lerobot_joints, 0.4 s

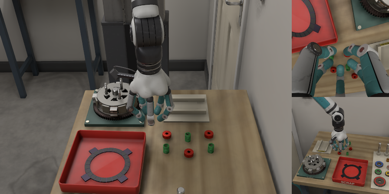R joints -11 48 92 0 39 -99, 627 111 946, 0 0 -100, -34 94 0, 33, tips 0 -26 146, 23 -7 146, 14 19 147, -14 19 147, -23 -8 147. Torso joints 816. Base. Camera 1372 173 1562, -80 -8 -59, -7 100 -5
{"j1.pos": -11.0, "j2.pos": 48.4, "j3.pos": 92.4, "j4.pos": 0.1, "j5.pos": 39.2, "j6.pos": -99.2, "grip.pos": 21, "thumb_x.pos": 0.0, "thumb_y.pos": -26.2, "thumb_z.pos": 146.4, "index_x.pos": 22.9, "index_y.pos": -7.5, "index_z.pos": 146.4, "middle_x.pos": 13.7, "middle_y.pos": 19.3, "middle_z.pos": 146.6, "ring_x.pos": -14.1, "ring_y.pos": 19.2, "ring_z.pos": 146.8, "little_x.pos": -22.8, "little_y.pos": -7.6, "little_z.pos": 146.7, "t1.pos": 815.7, "forward.pos": 0.0, "left.pos": 0.0, "turn_left.pos": 0.0}

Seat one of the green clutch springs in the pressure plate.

{"j1.pos": -12.5, "j2.pos": 53.5, "j3.pos": 85.2, "j4.pos": 0.5, "j5.pos": 41.2, "j6.pos": -101.2, "grip.pos": 11, "thumb_x.pos": 0.0, "thumb_y.pos": -18.1, "thumb_z.pos": 143.4, "index_x.pos": 11.0, "index_y.pos": -3.9, "index_z.pos": 141.2, "middle_x.pos": 6.5, "middle_y.pos": 9.4, "middle_z.pos": 141.4, "ring_x.pos": -6.3, "ring_y.pos": 9.2, "ring_z.pos": 141.5, "little_x.pos": -10.7, "little_y.pos": -3.3, "little_z.pos": 141.5, "t1.pos": 815.7, "forward.pos": 0.0, "left.pos": 0.0, "turn_left.pos": 0.0}
